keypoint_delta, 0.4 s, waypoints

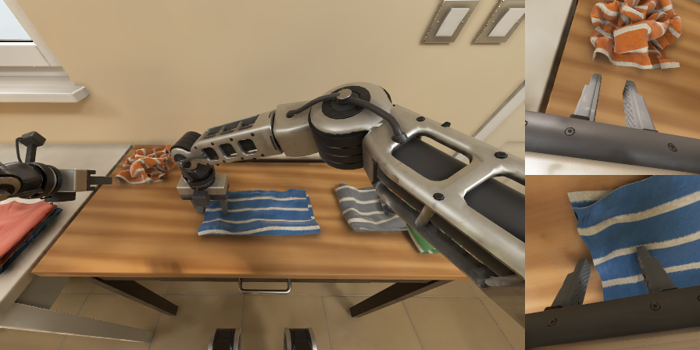R -141 442 296, 1 100 0, 100 -1 -1, 59. L -437 366 336, 0 74 68, 100 0 1, 29. Base. Head 0 46. Camera 1260, 0 72 70, 100 0 0

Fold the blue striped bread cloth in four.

R500504500500500500500501500 L500500500
